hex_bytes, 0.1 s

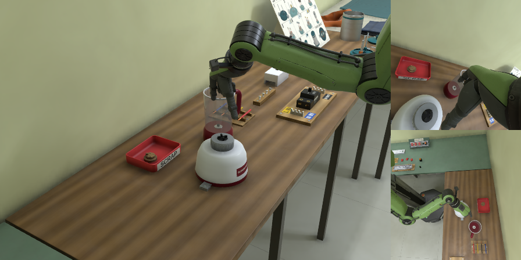R 70 486 1013, 8 100 3, -40 0 92, 72, tips 15 -12 123, 15 106 124, 6 44 74, -10 40 66. Base. Camera 656, 0 48 88, 100 0 0

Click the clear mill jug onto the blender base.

7D88587F87BE73E6F5409800800800800800800800800800800800800800800800
